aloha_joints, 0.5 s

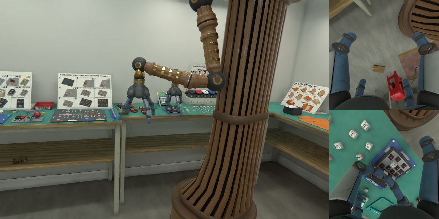R joints 6 9 -33 86 5 -93 -43, 557 -45 819, 0 0 -100, 34 94 0, 9, tips 0 -15 163, 126 0 171, 0 14 164, -127 0 171. L joints 11 -25 41 124 17 -104 45, 199 538 915, 0 0 -100, 0 -100 0, 195, tips 0 110 179, 110 0 179, 0 -110 179, -110 0 179. Torso joints 581. Base. Camera -855 1211 1276, 75 -62 -25, -62 -78 7
[0.190, -0.437, 0.718, 2.156, 0.290, -1.808, 0.781, 1.00, 0.000, 0.110, 0.179, 0.110, 0.000, 0.179, 0.000, -0.110, 0.179, -0.110, 0.000, 0.179, 0.103, 0.151, -0.570, 1.497, 0.082, -1.623, -0.754, 0.05, 0.000, -0.015, 0.163, 0.126, 0.000, 0.171, 0.000, 0.014, 0.164, -0.127, 0.000, 0.171, 0.581, 0.000, 0.000, 0.000]

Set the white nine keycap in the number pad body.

[0.190, -0.437, 0.718, 2.156, 0.290, -1.808, 0.781, 1.00, 0.000, 0.110, 0.179, 0.110, 0.000, 0.179, 0.000, -0.110, 0.179, -0.110, 0.000, 0.179, 0.101, 0.152, -0.570, 1.480, 0.082, -1.607, -0.754, 0.00, 0.000, -0.011, 0.161, 0.126, 0.000, 0.172, -0.001, 0.009, 0.161, -0.127, 0.000, 0.171, 0.581, 0.000, 0.000, 0.000]
